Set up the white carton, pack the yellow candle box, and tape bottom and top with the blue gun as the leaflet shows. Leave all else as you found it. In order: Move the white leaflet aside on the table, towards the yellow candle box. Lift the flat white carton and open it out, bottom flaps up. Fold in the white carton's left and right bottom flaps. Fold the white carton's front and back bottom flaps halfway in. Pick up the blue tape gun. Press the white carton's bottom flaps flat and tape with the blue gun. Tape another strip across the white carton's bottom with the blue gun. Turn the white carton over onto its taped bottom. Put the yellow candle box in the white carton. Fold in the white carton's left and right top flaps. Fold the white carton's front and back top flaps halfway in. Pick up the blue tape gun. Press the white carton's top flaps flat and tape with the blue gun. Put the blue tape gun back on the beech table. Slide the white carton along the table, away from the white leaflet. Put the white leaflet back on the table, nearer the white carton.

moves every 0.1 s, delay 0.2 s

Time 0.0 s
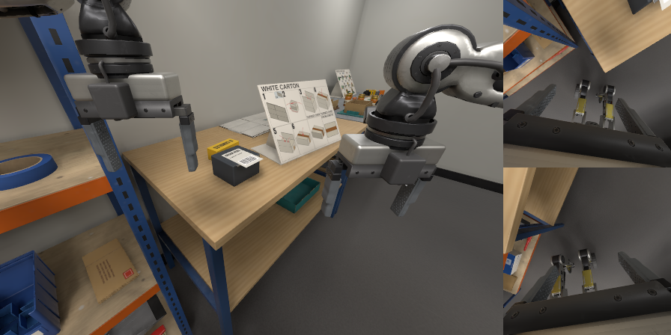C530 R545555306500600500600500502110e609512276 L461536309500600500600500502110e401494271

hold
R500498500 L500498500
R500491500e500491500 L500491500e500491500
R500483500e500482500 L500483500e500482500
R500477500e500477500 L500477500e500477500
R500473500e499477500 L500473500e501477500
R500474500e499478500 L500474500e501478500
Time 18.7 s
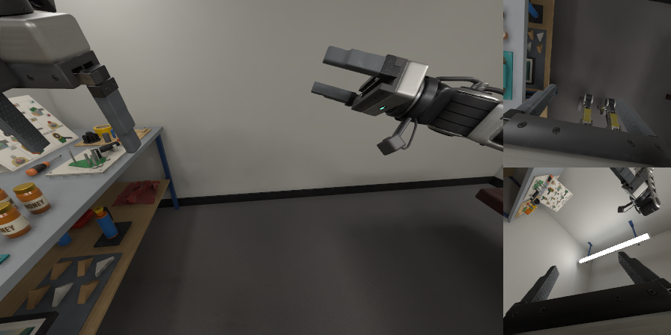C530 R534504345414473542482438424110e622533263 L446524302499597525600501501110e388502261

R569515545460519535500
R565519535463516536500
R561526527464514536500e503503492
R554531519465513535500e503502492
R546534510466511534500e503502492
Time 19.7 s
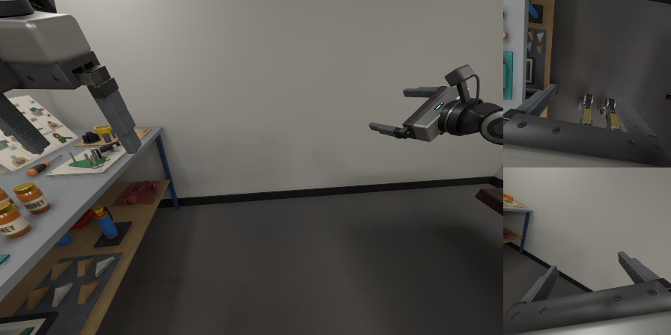C530 R592531374470518594577447535110e626537254 L446524302499597525600501501110e387502261

R504520483478502526500
R501515483480501524500
R498511483482500522500
R496509484484499520500
R496505485486498518500
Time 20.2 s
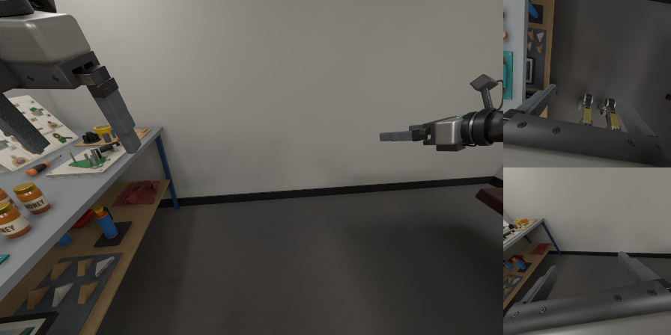C530 R595542367461539583591502542110e627537251 L446524302499597525600501501110e388502261

R496502486488498515500
R496500488491498512500
R497500491493499509500
R498500493494499507500
R498500495496499505500
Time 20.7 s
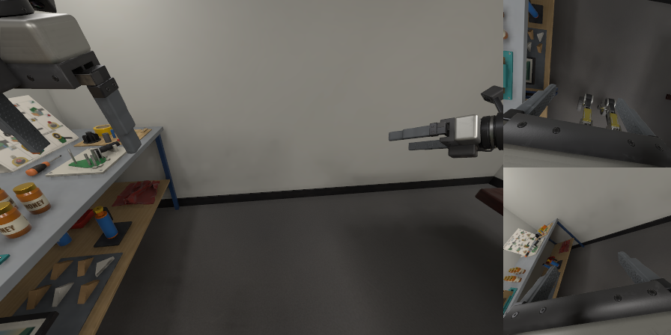C530 R593544358445544571583540539110e628537249 L446524302499597525600501501110e388502261

hold
hold
R500500500
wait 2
B500500501
B500500503
B500500507
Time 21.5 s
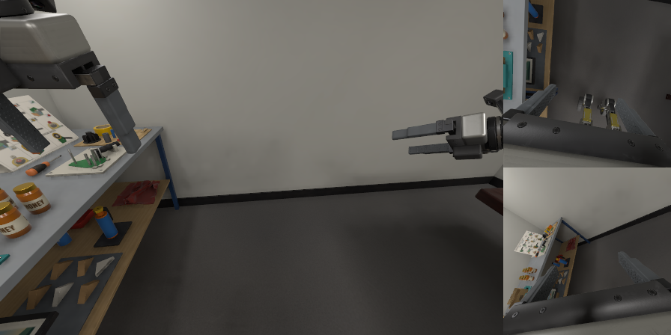C530 R592544356441544568579548537110e628537249 L446524302499597525600501501110e388502261

B500500512
B500500517
B500500521
L499500500 B500500525
R499500500 B500500529
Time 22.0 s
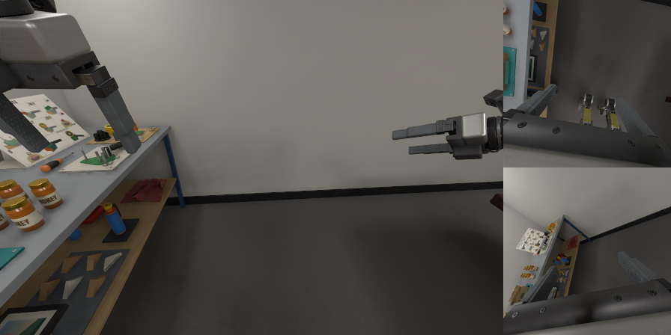C530 R592544356441544568579548537110e628537248 L446524302499597525600501501110e388502262

B500500533
B500500537
B500500541
B500500545
R500499501 B500500548
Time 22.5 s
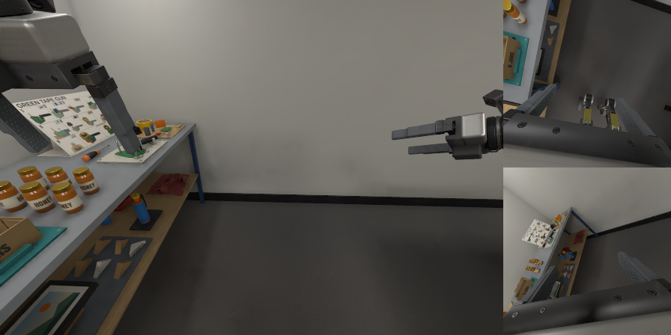C530 R592544356441544568579548537110e628537247 L446524302499597525600501501110e388502263

B500500552
R499500500 B500500555
B500500559
R500500500 B500500562
B500500565
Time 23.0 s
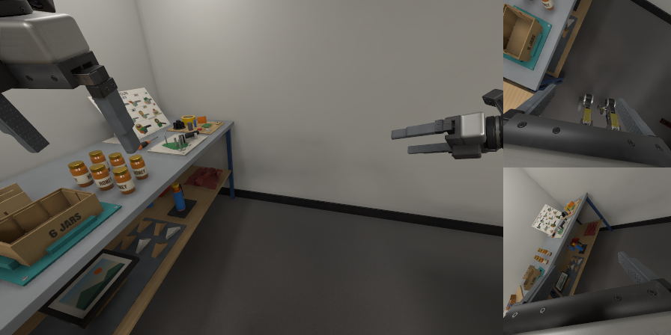C530 R592544356441544568579548537110e628537249 L446524302499597525600501501110e387502261

B500500567
L499500499500499500500 B500500570
B500500573
B500500575
R499500500 B500500577
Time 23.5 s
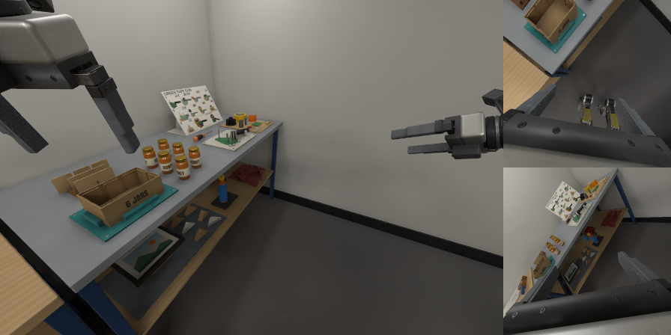C530 R592544357441544568579548537110e628537249 L446524302499597525600501502110e387502261

B500500579
B500500581
B500500583
B500500584
B500500585
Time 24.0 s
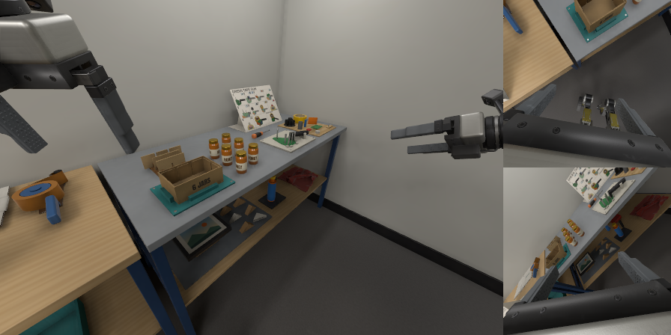C530 R592544357441544568579549537110e628537249 L446524302499597525600501502110e387502261

B500500586
B500500586
B500500587
B500500587
R500500500 B500500587
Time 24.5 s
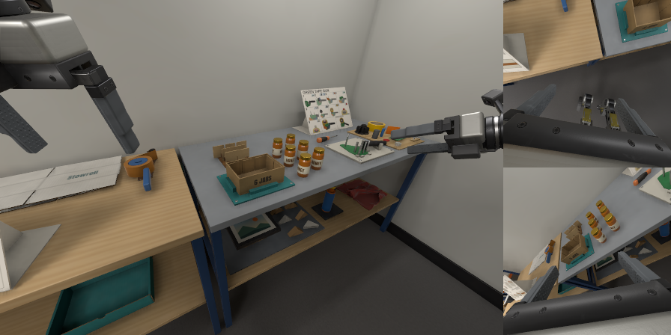C530 R592544357441544568579548537110e629537245 L446524302499597525600501502110e389502265

B500500587
B500500587
B500500587
B500500586
B500500584
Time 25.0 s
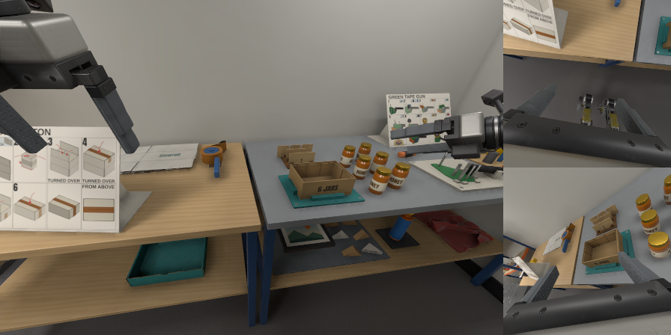C530 R592544357441544568579548537110e629537245 L446524302499597525600501502110e389502265

B500500583
B500500582
B500500580
B500500578
B500500576
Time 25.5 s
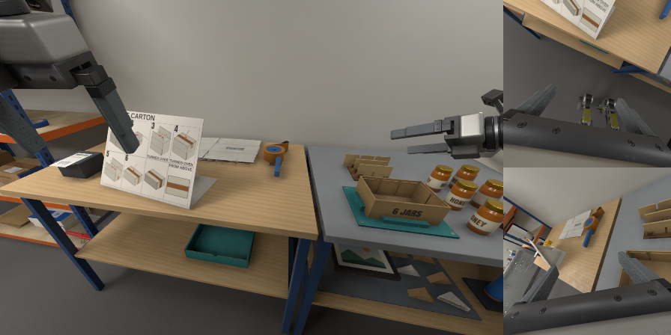C530 R592544357441544568579548537110e628537249 L446524302499597525600501502110e387502261

B500500574
B500500572
B500500570
B500500567
B500500563
